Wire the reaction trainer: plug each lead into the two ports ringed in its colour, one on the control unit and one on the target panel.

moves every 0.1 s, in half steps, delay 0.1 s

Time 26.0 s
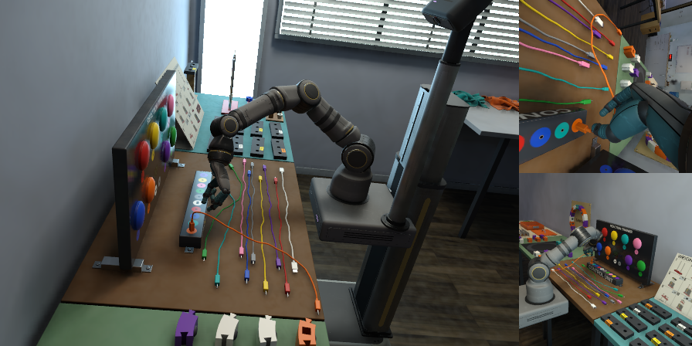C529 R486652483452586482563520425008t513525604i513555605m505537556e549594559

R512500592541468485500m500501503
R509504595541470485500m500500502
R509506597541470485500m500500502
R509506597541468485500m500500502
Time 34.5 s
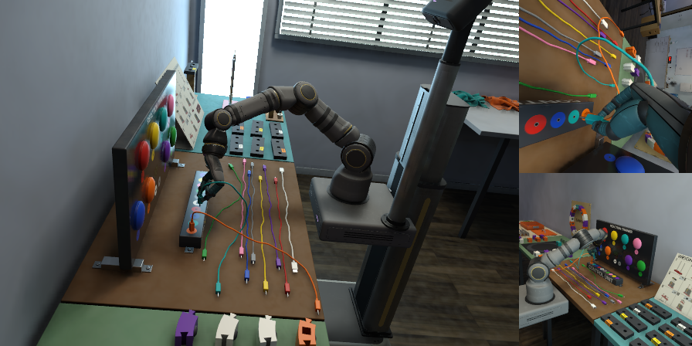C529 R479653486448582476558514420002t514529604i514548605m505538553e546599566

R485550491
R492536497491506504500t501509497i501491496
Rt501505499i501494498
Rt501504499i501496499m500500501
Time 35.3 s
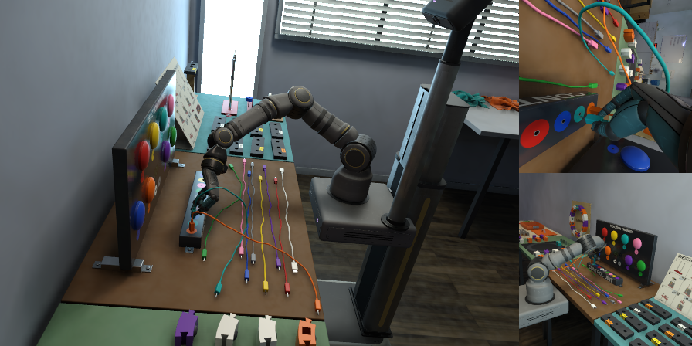C529 R476661484442576471552507415003t514528604i514549606m505537554e545603569

hold
R500498502496500491500
R500498502493500482500
R498502498493500482500
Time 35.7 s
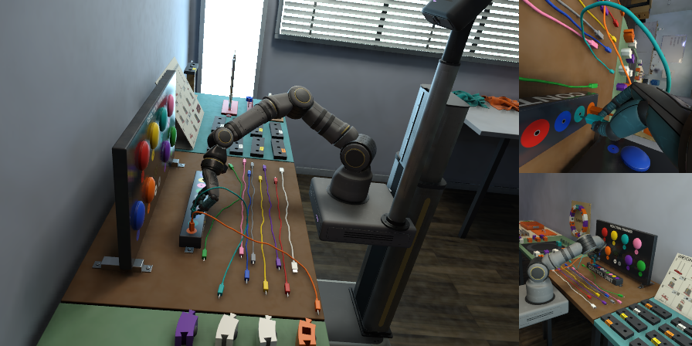C529 R476661484444577471552505415002t514528604i513549605m505537555e544604569

R497506493
R497510493
R497510495500500498500
R500508500
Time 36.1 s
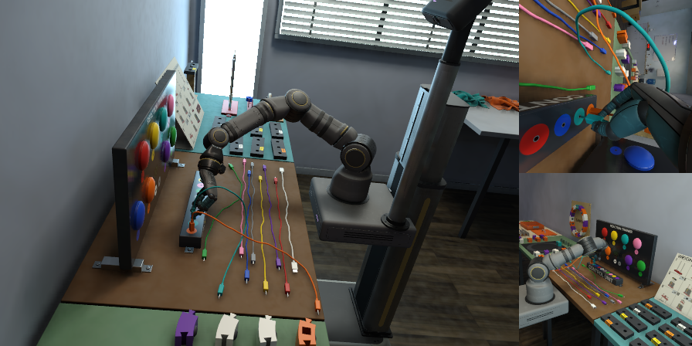C529 R476662483449580469552500415002t514528604i513549605m505537555e543606568

hold
hold
Rt501506498i501494498
Rt501507498i501493498m500501499
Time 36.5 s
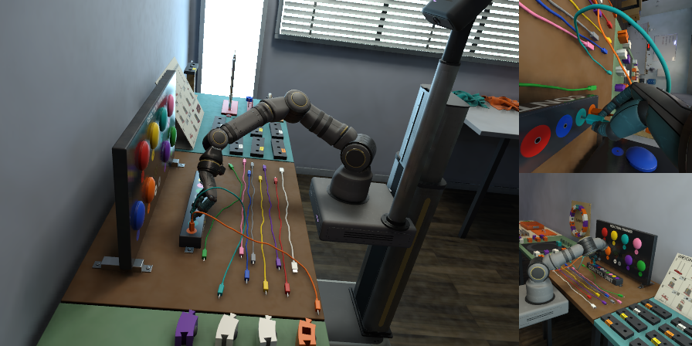C529 R476663483449580469552500415002t513528604i513549605m505537555e543607568

Rt501508497i501491497
Rt501512496i502487496
R500504502504500503500t503522491i504478490
R499506504506500503500t504531484i506470482
R499512504509500506500i507470482m500500499
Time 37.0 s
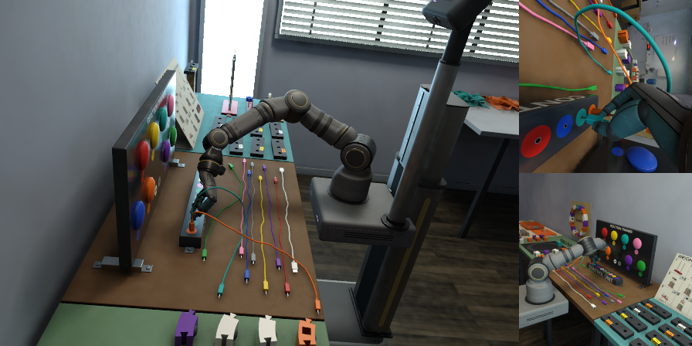C529 R476663483449580470552501415001t513529604i514548605m505538554e543606567

R497516504511500506500i506469481
R497520506511500506500
R495522505t505530484
R495520507
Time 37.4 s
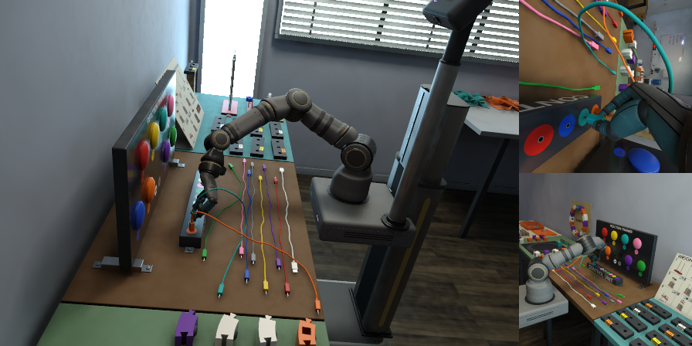C529 R476664483446580473552507415000t513530604i513548605m506538553e543605566

R495520507
R495522507
R495520505
hold
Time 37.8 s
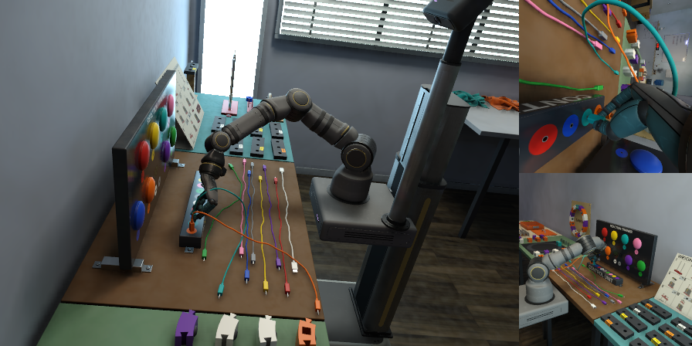C529 R476665483446580474552508415000t513530603i513548605m506538553e543605566

R493518503
hold
hold
R493520503t505531483i507468480m500500499
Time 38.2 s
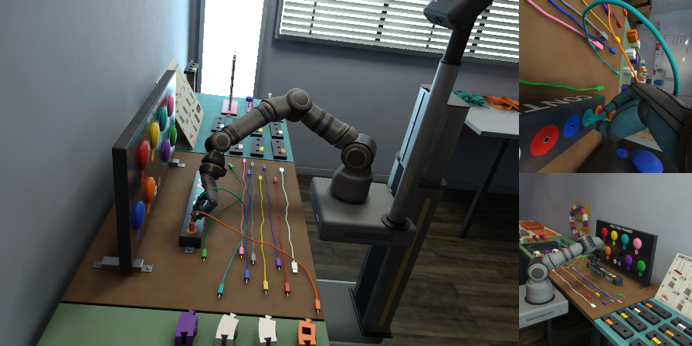C529 R476665483446580474552508415000t512530603i513548605m506538553e543605566

R494522501t505532482i507467479
hold
hold
hold
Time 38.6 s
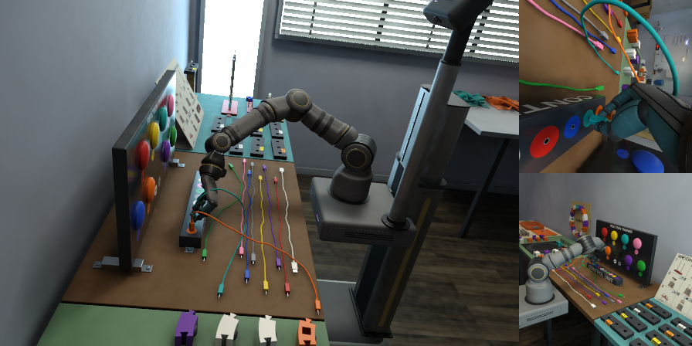C529 R477666483446580474552508415000t508530603i513548605m506538552e543605566

hold
hold
R493506503t508529485i507469482
R493500503t506520492i504478490
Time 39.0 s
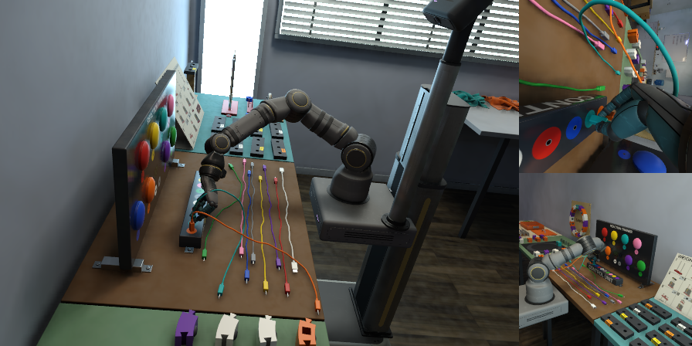C529 R477667483446580474552507415000t509530603i514548605m506538552e543606566

Rt502507498i501492497
R493500503t499500500i501500500
Rt499499500i500501500
Rt499499500i500501500
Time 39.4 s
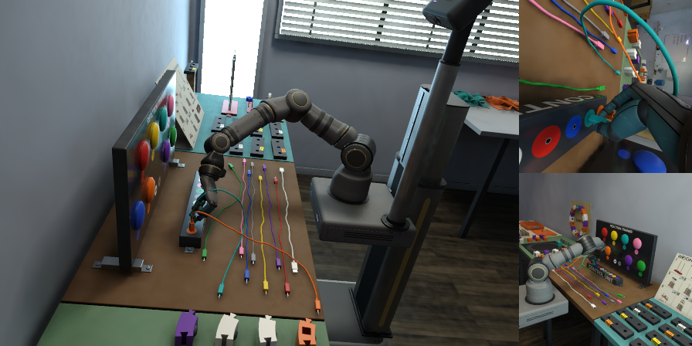C529 R476666483446580474552508415003t509528604i514550606m506538552e543605566

Rt500498499i500501499
Rt501495500i500503499m500500501
Rt502496500i499504499m500500502
Rt503497501i499504500m500499506
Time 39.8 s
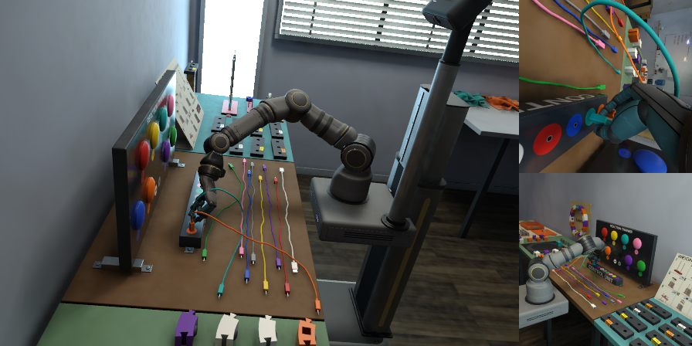C529 R476667483446580475552508415008t509525603i513554605m506538553e543605566

Rm500499504
R500498502t502499501i500500501m500499506
R500488502494500501500i500499500m500500504
R502476500487498502500m500500504
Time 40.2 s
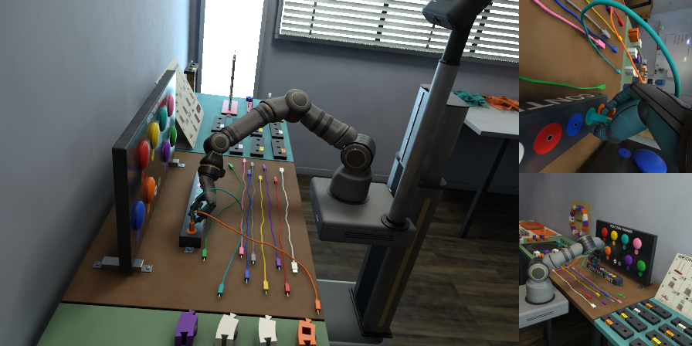C529 R476666483446580474552508415010t512523604i513556606m506536559e543605566

R504468501484498501500t501500500
R504468499482498501500m500500502
R502476500
hold
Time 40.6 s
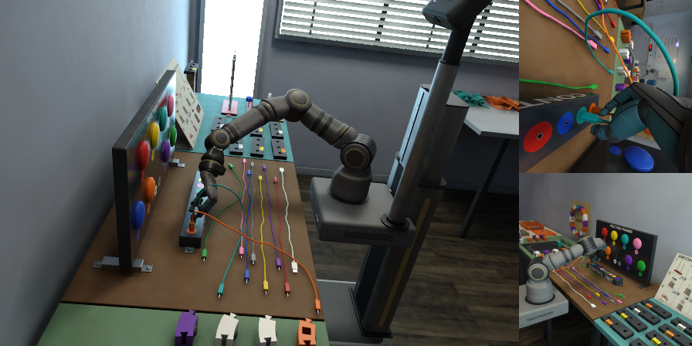C529 R476662483446577467553501415010t513523604i513555605m506536562e543606570

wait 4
Rt501505499i501496499m500500499
R500496502t500501500i500499500m499500500
R504490503t500504499i500497499
R507482505t501507498i501493498m500500498
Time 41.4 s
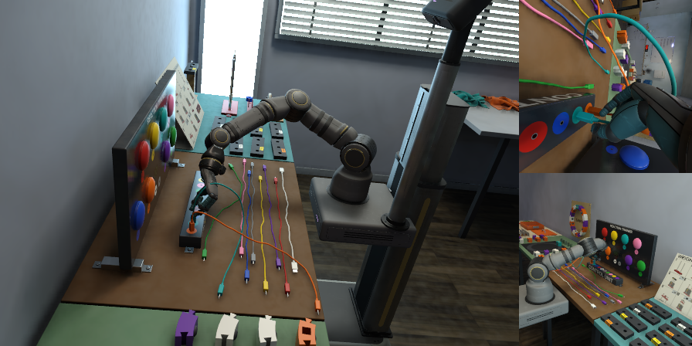C529 R476661483446577466553500415007t513526604i513553605m505536562e544606570

R520466514t500499500i500501500m500500501
R531450522502498498500m500500501
R542436528511494494500
R547430533523486488500
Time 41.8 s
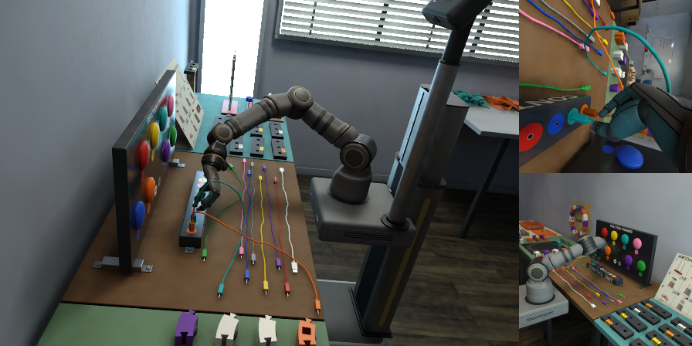C529 R479656485446577466553500415006t513526604i513553605m505536562e547602573

R547440541534482482500
R543454553539478479500
R539476566541478477500
R534494580541478477500
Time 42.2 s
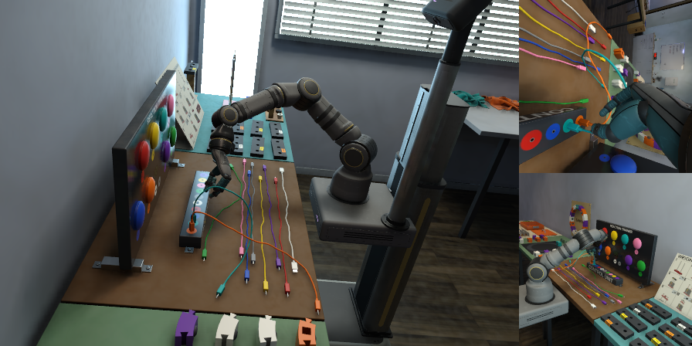C529 R486647492456586475561509421008t513525604i513554605m505536563e551594569

R531506587541478477500
R530512591541478477500
R530514591541478477500
R530514591541478477500
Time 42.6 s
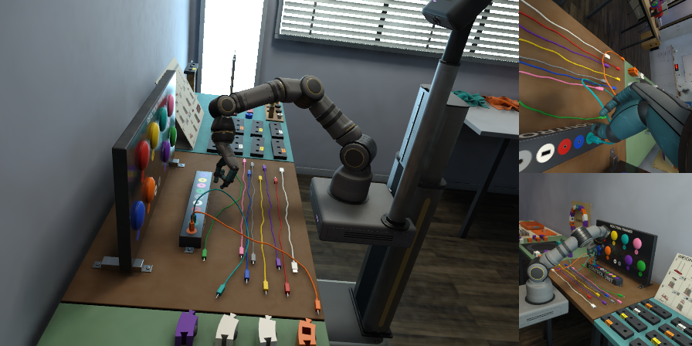C529 R492648505468594490571517432008t513525604i513554605m505536563e551593568

R530514591541478477500
R530516591541478477500
R530516591541478477500
R530516591541478477500
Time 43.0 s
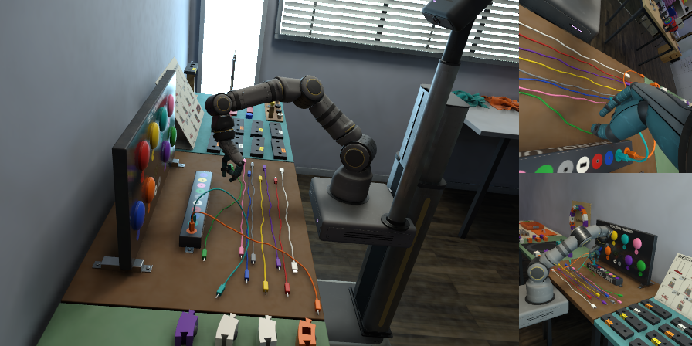C529 R497650519480598507581521445008t513525604i513554605m505536563e551593566

R532516591541478477500
R532516589540476479500
R532516589540478479500
R532516589540478479500
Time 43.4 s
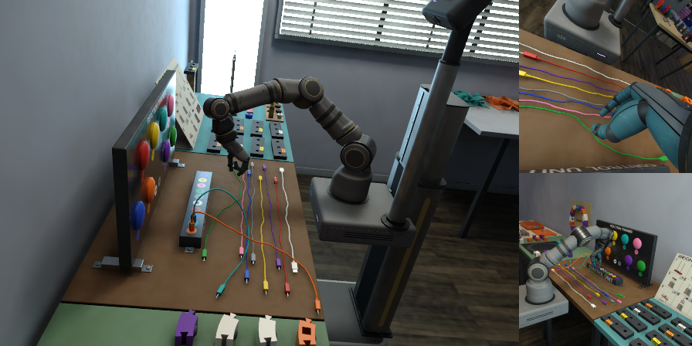C529 R502653534489596526589521460008t513525604i513554605m505536563e551593566

R532516589541478477500
R532516589541478477500
R531518587539478477500
R529522585541478477500
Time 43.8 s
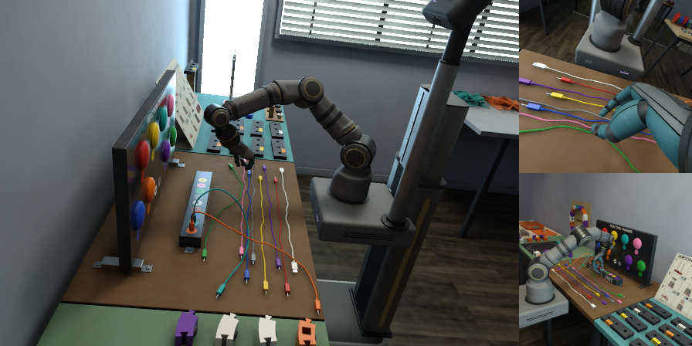C529 R507656548496589546595517475008t513525604i513554605m505536563e551593566

R526530578541478477500e494506491
R524540569540478479500e490508478
R518554558539478479500e482514464
R512564545536478480500e474524454
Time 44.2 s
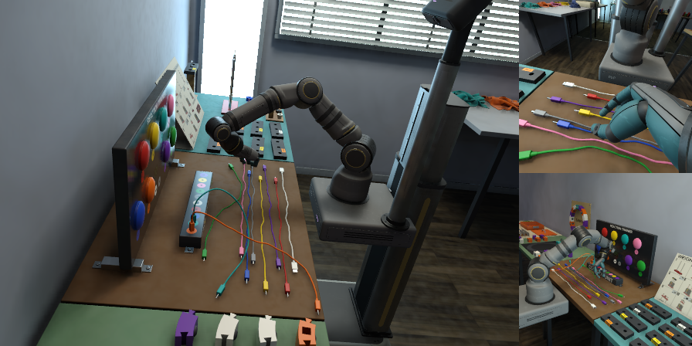C529 R511660561499577563599510489008t513525604i513554605m505536563e550594563

R508564532532482481500e469530458
R505554519525486486500e471532468
R502536511516490491500
hold
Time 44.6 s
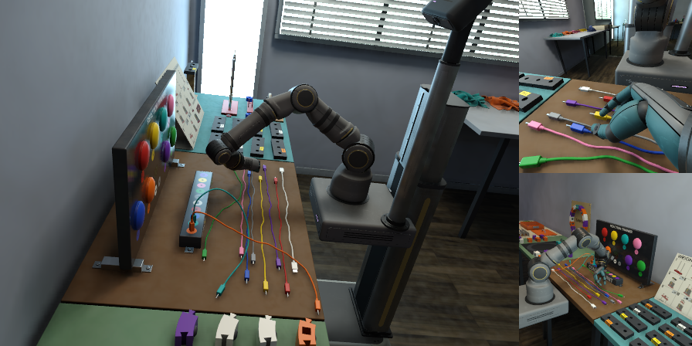C529 R513669566500566575600501500008t513525604i513554605m505536563e545599558

hold
hold
hold
R501514518500504502500
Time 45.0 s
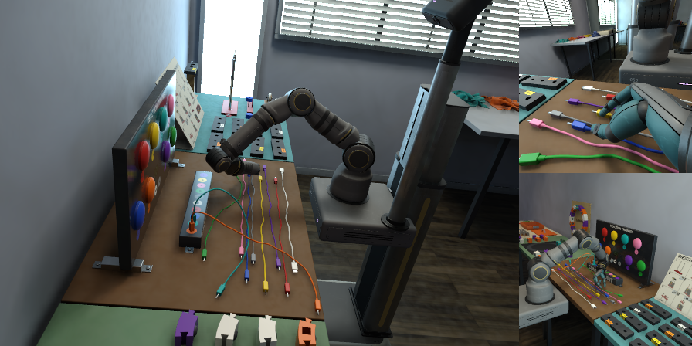C529 R513671567499564577600499502008t513525604i513554605m505536563e545599558

R500530535500508502500
R500540547500508500500
R500540547500508500500
R501534541500504500500
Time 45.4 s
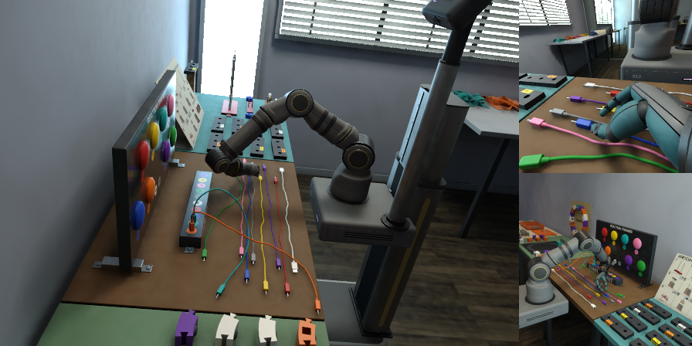C529 R513676572502564577600500498008t513525604i513554605m505536563e543602560

R502528535
R502518525
hold
hold
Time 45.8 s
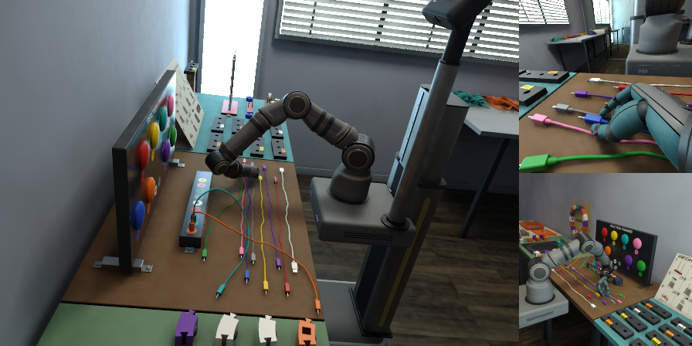C529 R513679576503564577600500497008t513525604i513554605m505536563e543604562

Rt500502501i500500501
Rt500504501i500498501
R500502502t500504500i500497500
Rt500506500i500495500
Rt499506500i500495500
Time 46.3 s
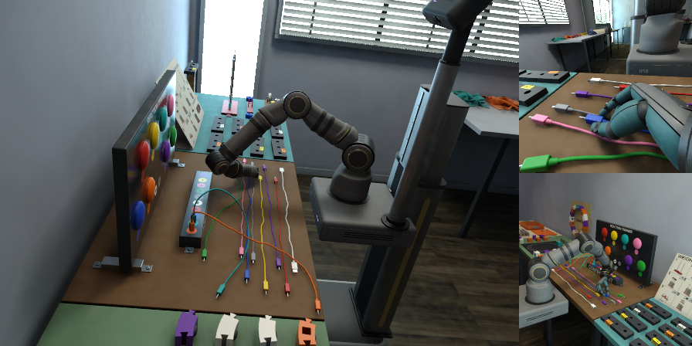C529 R513679577502564577600500497004t513528605i513552605m505536563e543604562

Rt499504500i500495500
Rt500506498i501494498m500500499
Rt500512496i501488496m500500498
Rt501516494i502484494m500500497
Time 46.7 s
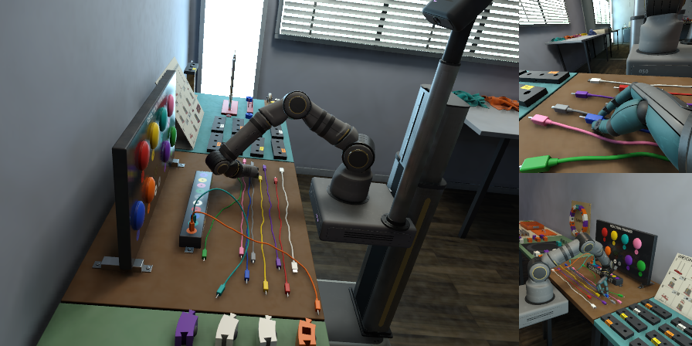C529 R513679577503564577600500497001t513530605i514551606m505536562e543604562

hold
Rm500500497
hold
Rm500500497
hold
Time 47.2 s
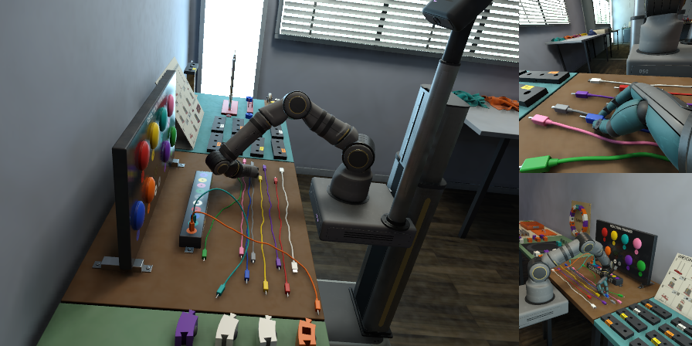C529 R513679577503564577600500497000t513531605i513550606m505537557e543604562

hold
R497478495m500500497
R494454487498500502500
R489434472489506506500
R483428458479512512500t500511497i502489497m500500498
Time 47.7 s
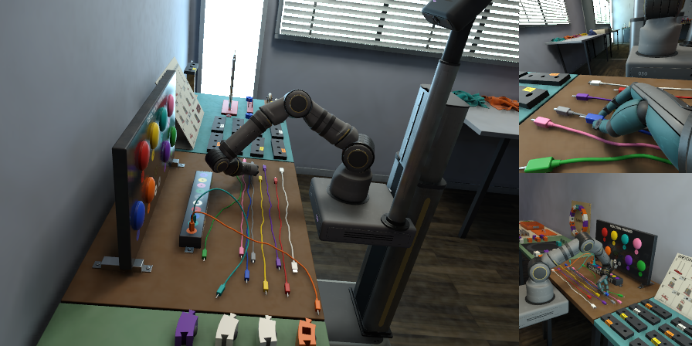C529 R513674575502565576600501496000t513531605i513550606m505537555e544601561

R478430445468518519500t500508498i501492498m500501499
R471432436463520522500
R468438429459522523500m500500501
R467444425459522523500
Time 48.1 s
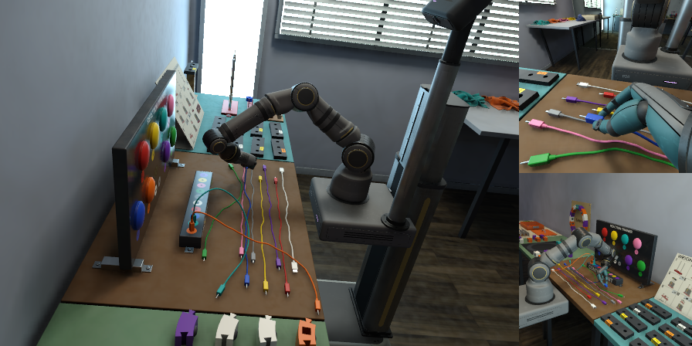C529 R509664565502578563598510486001t513530605i513550606m505538554e548595561

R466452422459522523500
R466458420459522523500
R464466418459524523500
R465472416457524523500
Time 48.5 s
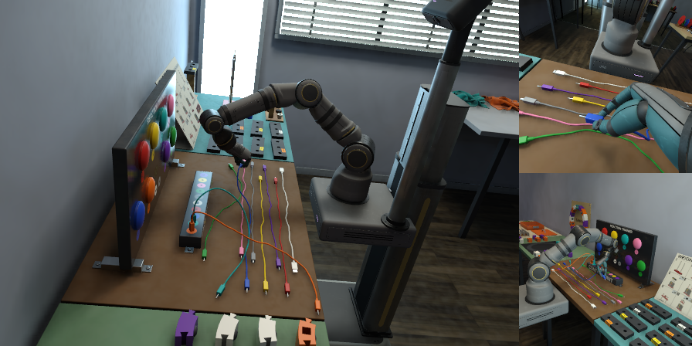C529 R503658552498589545594517471001t513530605i513550606m505537555e550593561

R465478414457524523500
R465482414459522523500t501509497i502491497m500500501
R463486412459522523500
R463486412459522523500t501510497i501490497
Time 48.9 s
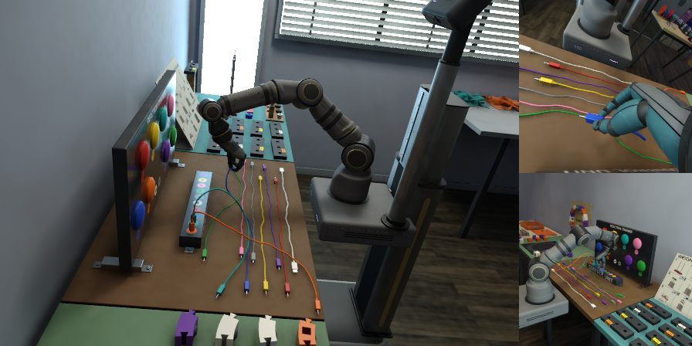C529 R497655538491596525587520456001t513530605i514550606m505537555e550593562

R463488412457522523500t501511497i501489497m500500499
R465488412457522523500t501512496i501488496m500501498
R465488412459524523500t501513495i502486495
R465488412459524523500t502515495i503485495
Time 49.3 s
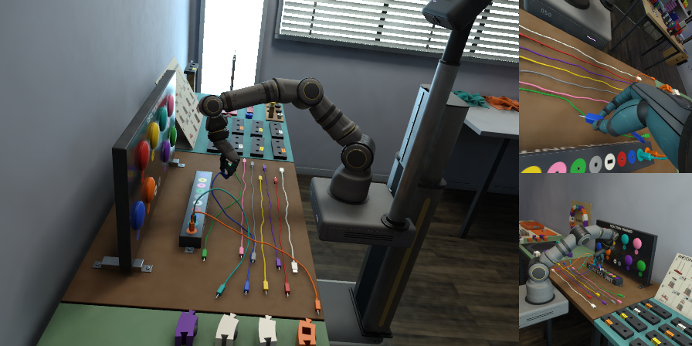C529 R492653524481598505579518441001t513531605i513550606m505538554e550593562

R465488412459524525500m500500499
R463488412457522525500e505502519
R466488410457522525500i502485494
R465490412457522525500
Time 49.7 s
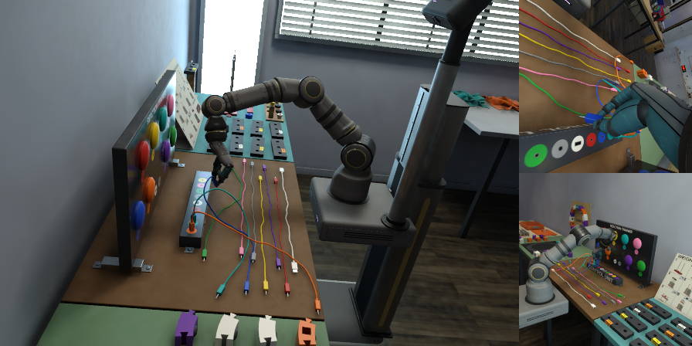C529 R486651509468594487569514429000t513531605i515550606m505538553e551593564

R465498416459522523500
R465510424459524523500
R465530439461522523500
R467550457463520522500
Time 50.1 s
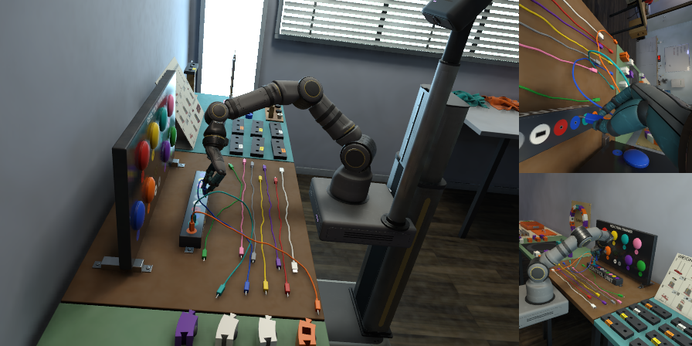C529 R480652496455585472558504419000t513531605i514550606m505538553e550595567

R474558475472516517500
R484554487482510511500
R493538495
Rt502512496i500489496
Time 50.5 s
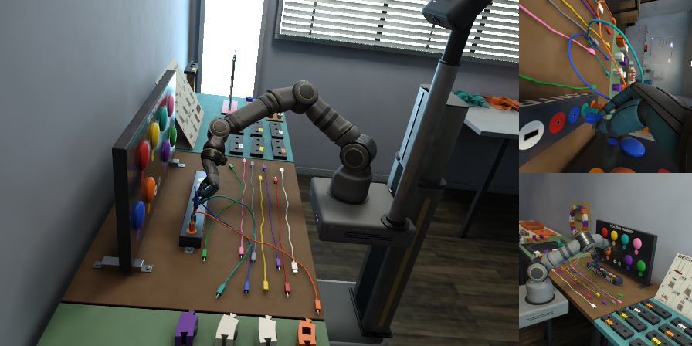C529 R476660492446577466552498415000t513531605i514550606m505538553e548600571

Rt502508498i500492498
Rm500500501
Ri501492498m500500502
Rt501509497
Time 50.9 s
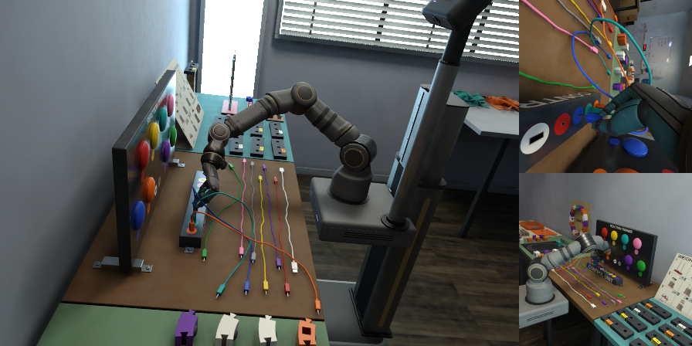C529 R476661492446577465552498415001t514530605i513550606m505538554e547601572

hold
R500498502
R501498504497500506500
R504498509493500515500
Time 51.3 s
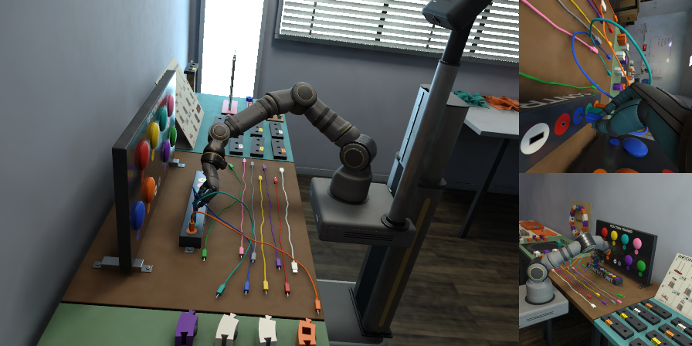C529 R476661492446577465552498415001t514530605i513550606m505538555e548601572

R505500507493500517500
R502506500494500513500
R499510496497500508500
R497512495
